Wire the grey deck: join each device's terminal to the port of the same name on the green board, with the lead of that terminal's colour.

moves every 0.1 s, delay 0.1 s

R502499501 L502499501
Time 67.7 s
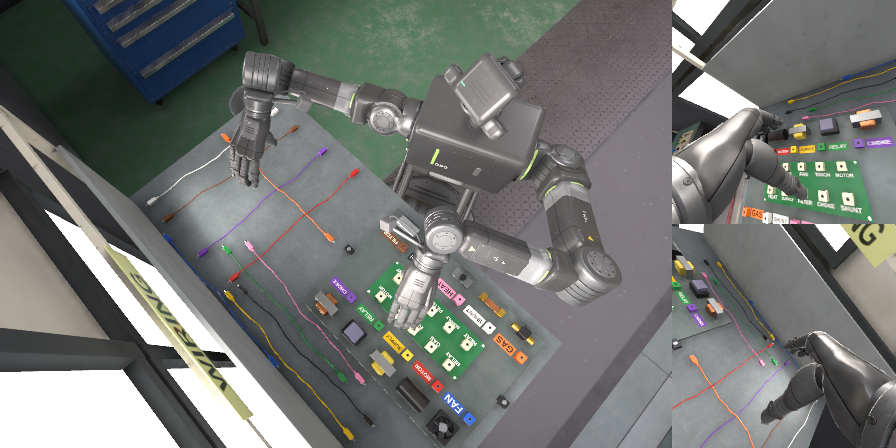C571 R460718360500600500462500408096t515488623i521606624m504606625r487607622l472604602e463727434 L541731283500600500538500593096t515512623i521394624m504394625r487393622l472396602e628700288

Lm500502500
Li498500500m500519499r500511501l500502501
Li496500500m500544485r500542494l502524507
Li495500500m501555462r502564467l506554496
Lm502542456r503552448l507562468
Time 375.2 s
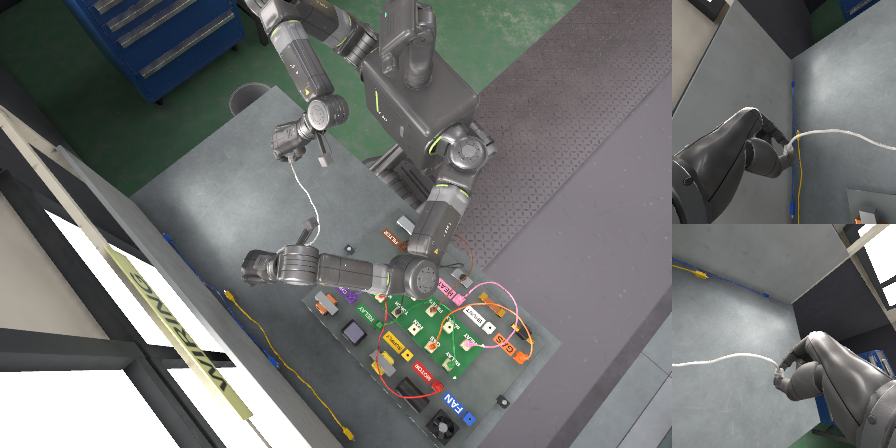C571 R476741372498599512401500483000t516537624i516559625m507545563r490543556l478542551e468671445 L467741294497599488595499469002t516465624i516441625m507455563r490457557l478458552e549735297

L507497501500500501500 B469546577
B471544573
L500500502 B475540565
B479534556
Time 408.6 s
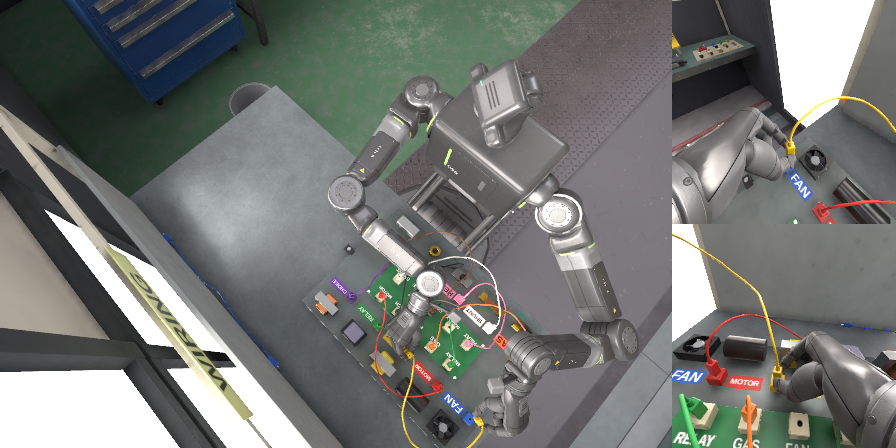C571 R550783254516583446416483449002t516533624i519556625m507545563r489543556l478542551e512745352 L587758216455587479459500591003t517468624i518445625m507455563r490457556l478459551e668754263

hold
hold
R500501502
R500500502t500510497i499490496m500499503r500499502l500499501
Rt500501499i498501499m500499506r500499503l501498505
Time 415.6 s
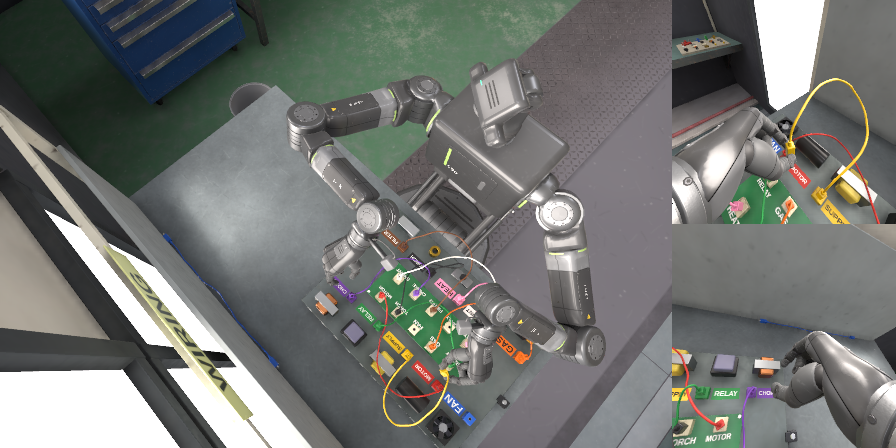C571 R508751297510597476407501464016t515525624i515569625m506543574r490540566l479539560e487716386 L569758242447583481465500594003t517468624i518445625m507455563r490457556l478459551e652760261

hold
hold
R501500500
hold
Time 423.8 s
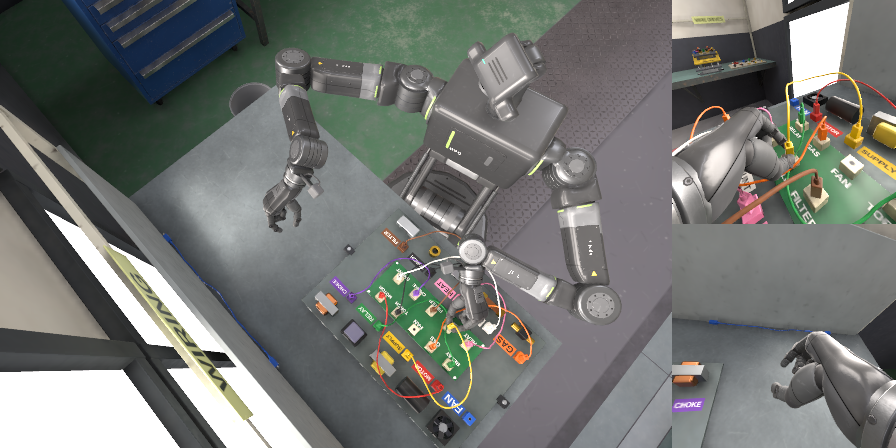C571 R471751332513593465407500464016t515525624i515569625m506543574r490540566l479539560e475725435 L582782271463581454451525584003t515468623i516445625m507455563r490457556l478459551e659749283

Lt500502501i499492500m500501509r500503507l501502507
Lt500503501i499491500m500501505r500502507
L501500500501500500500i499491500r500501505
L500498500504499498500t499503500i499496500m500500502l500500502e497494498
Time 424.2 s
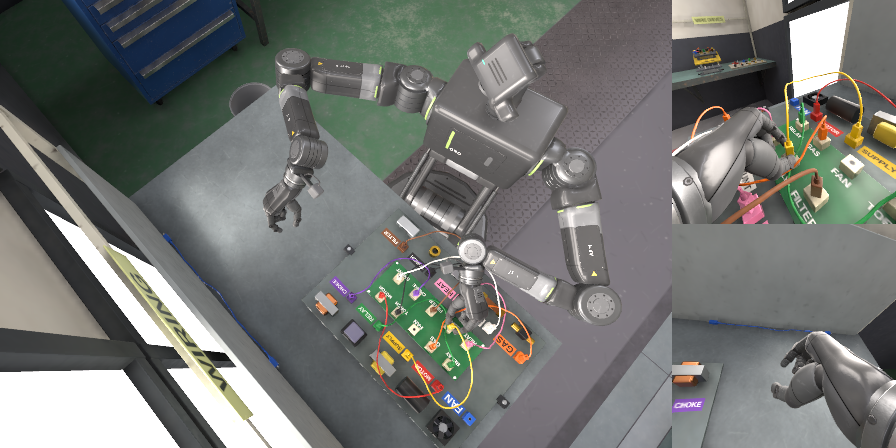C571 R471751332513593465407500464016t515525624i515569625m506543574r490540566l479539560e475725435 L582782271463581454451524584007t516469624i515438625m507456570r490460564l479461558e658748283

L499495500509499495500t499503500i500499500r500500502l500500502
L498491499514498492500i500501500e491482495
L498490499518498490500t499500500m499500502r500500501e489477495
L497488499520497490500t500499500e487475495
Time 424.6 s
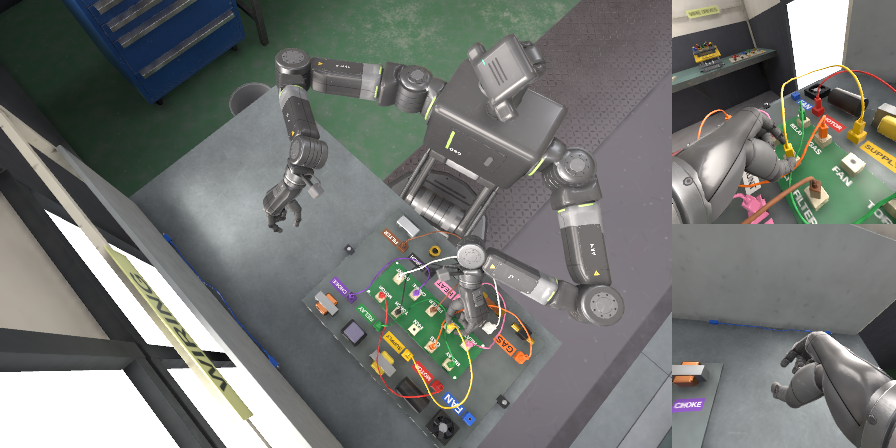C571 R471751332513593465407500464016t515525624i515569625m506543574r490540566l479539560e475725435 L581780271471590466451516585011t515472624i515435625m507456572r490460566l479461560e657744282

L497489499520497490500e487477496
L498491500516498492500m500500501e488483498
L499494500511499494500e491489499
Le494495500
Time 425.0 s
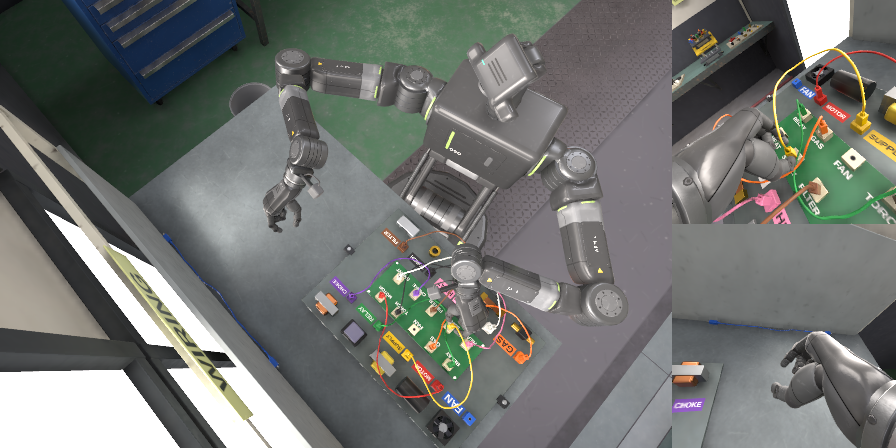C571 R471751332513593465407500464016t515525624i515569625m506543574r490540566l479539560e475725435 L580776271484598489449501586010t515471624i515435625m506456574r490460566l479461560e652735281

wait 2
L501500501
Lt500498500i500502500
L502500501t500495500i500504500
Le500495499
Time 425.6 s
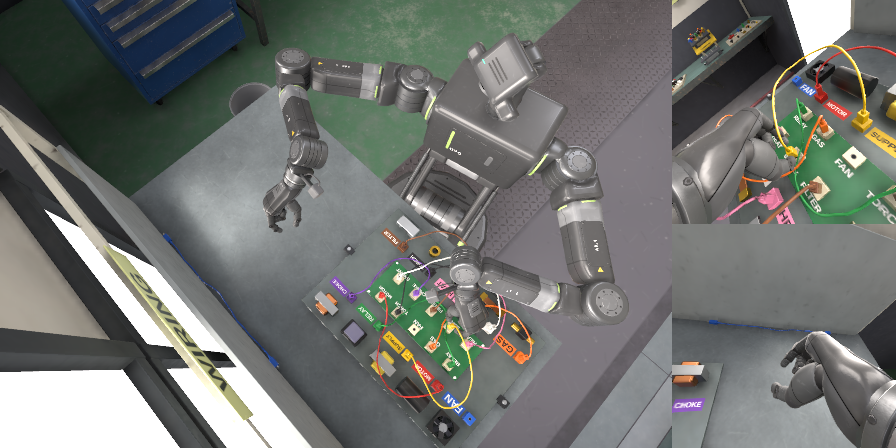C571 R471751332513593465407500464016t515525624i515569625m506543574r490540566l479539560e475725436 L580776271486599491449500586009t515470624i515436625m506456574r490460566l479461560e651733281

L502500501500500501500t500496500i500504500
L502499500t500496500i500504500e500492500
Lt500496500i500504500
Lt500496500i500499500
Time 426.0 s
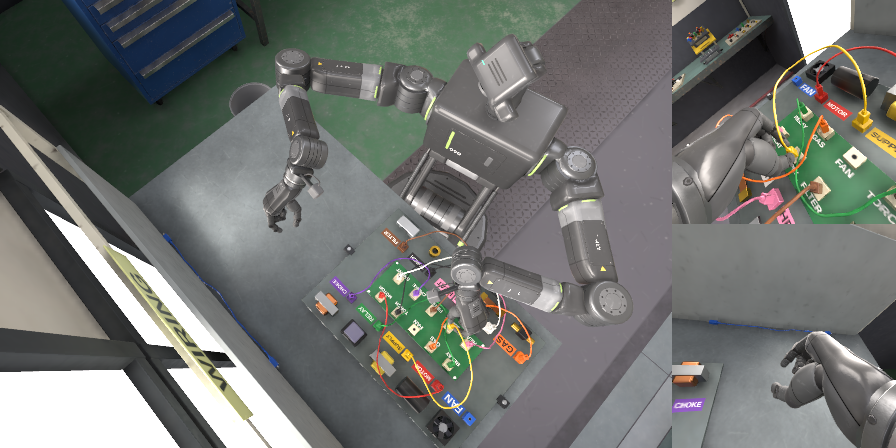C571 R471751332513593465407500464016t515525624i515569625m506543574r490540566l479539560e475725435 L581776271485598491449500586001t515464624i516441625m506456574r490460566l479461560e652731280

Lt500496500i500498500
Lt500499499i500502499
Lt501495498i501508498m500500499r500500499l500500499
Lt501495498i501509498m500500497r500500497l500500497
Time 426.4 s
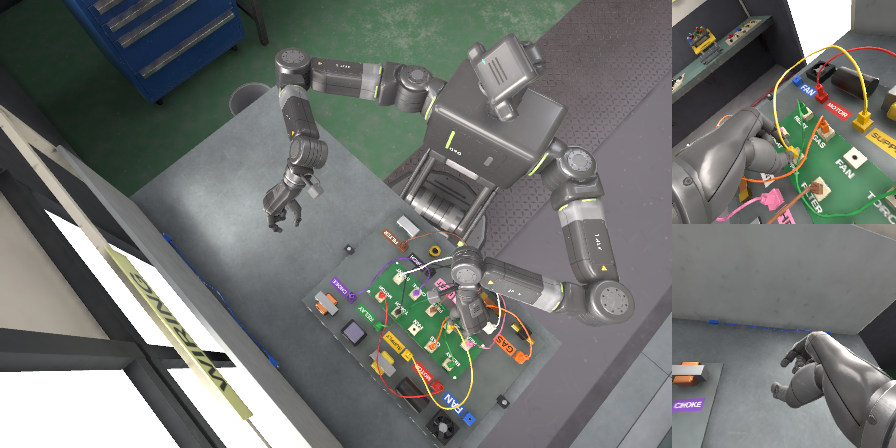C571 R471751332513593465407500464016t515525624i515569625m506543574r490540566l479539560e475725436 L581776271485598491449500586000t515461624i516441625m506456574r490460566l479461560e652730280

Li501507498
Lt500494498i501507498m500500497r500500497
Lt501492497i502508497m500500497r500500497l501499498
L501502501t501491497i502509497m500500497l501499498
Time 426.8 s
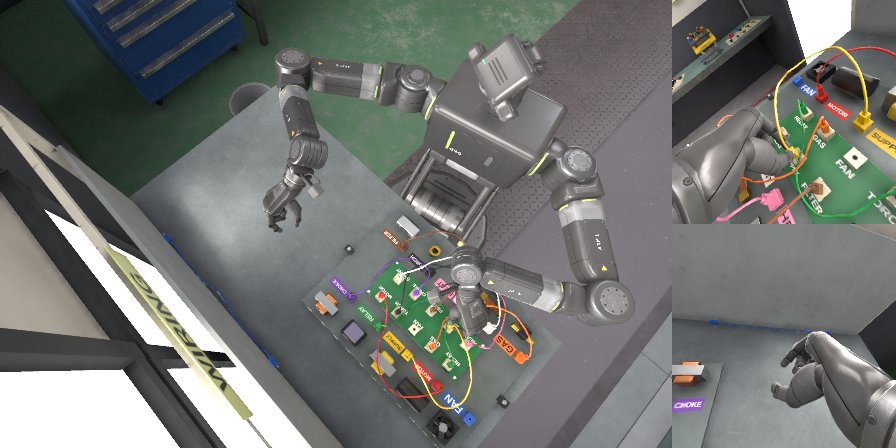C571 R471751332513593465407500464016t515525624i515569625m506543574r490540566l479539560e475725435 L581776271485598491449500586000t515461624i516444625m506456571r490460563l478461557e652730280

L501503501t501490497i502510497m500500497r500500497l501499498e497496500
L501505501t501489496i501511496m500500497r500500497l500500498e497494500
L501508502m500500497l500500498e497495500
L502511502m500500497r500499497l500500498e498498500
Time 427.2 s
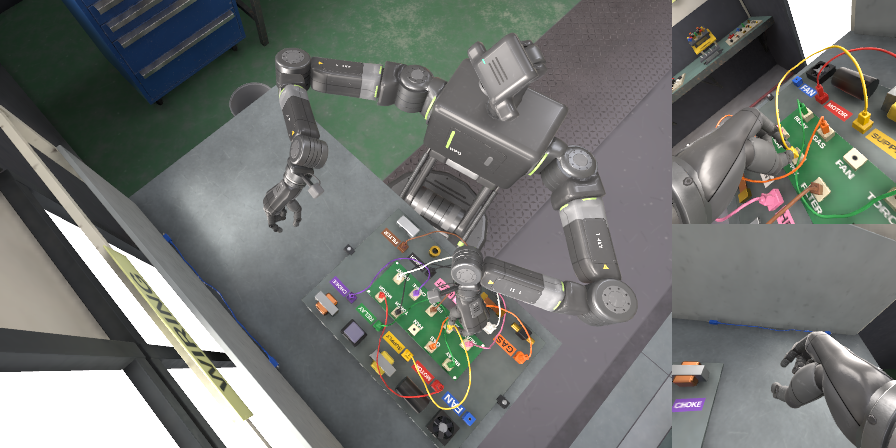C571 R471751332513593465407500464016t515525624i515569625m506543574r490540566l479539560e475725435 L581776271485598491449500586000t515460624i516445625m506456567r490460559l479460554e652728280

L502512502e497499500
L501513502m500500497l500499498e496499500
L502514502e496500500
Lm500499498r500499499e496502500
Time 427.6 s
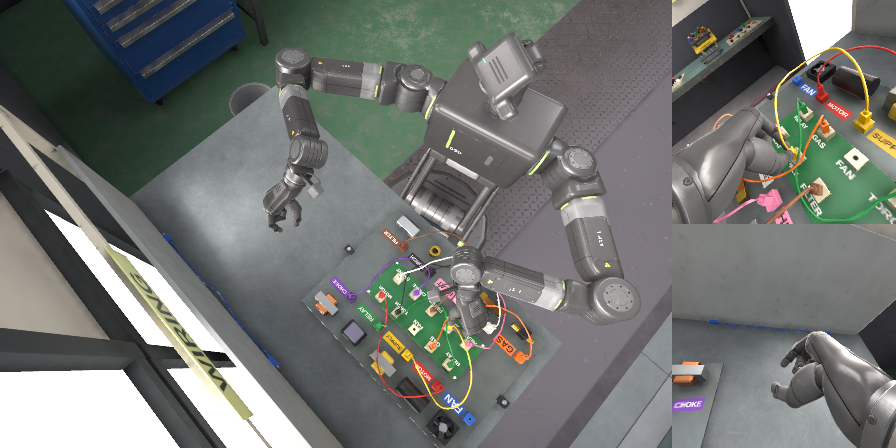C571 R471751332513593465407500464016t515525624i515569625m506543574r490540566l479539560e475725435 L581777271484598490449501586000t516461623i516446624m506456564r490459557l478459552e653726281

hold
hold
Lr499498499
hold
